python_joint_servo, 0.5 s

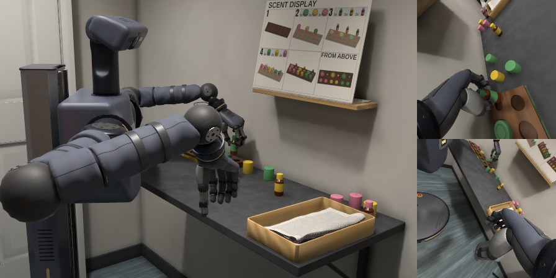R joints 83 105 -63 131 128 -75 -39, 304 -323 973, 0 0 -100, 39 92 0, 62, tips 15 9 125, 21 85 125, 4 85 126, -13 86 122, -27 88 109. L joints 109 95 -104 104 102 -58 -42, 467 478 899, 17 17 -97, -72 69 0, 23, tips 16 -29 124, 24 -66 125, 6 -67 125, -10 -43 56, -22 -41 51. Torso joints 570. Base. Camera 217 -1249 1342, 8 97 -24, 100 -8 1
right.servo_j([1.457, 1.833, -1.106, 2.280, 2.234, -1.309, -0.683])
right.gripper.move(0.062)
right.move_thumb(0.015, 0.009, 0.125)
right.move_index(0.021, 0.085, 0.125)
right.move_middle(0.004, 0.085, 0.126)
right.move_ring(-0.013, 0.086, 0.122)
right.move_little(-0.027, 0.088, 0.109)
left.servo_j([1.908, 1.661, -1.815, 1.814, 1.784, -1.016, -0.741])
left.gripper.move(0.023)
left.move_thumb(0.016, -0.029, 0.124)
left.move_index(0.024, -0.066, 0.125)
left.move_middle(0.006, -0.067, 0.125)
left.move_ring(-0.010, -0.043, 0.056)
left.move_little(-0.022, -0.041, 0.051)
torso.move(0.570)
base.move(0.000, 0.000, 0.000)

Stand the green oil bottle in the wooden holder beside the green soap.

right.move_index(0.021, 0.086, 0.125)
right.move_middle(0.004, 0.086, 0.126)
left.servo_j([1.883, 1.640, -1.833, 1.707, 1.868, -1.007, -0.897])
left.gripper.move(0.008)
left.move_thumb(0.017, -0.042, 0.120)
left.move_index(0.023, -0.060, 0.124)
left.move_middle(0.006, -0.060, 0.123)
left.move_ring(-0.011, -0.043, 0.056)
left.move_little(-0.021, -0.041, 0.051)
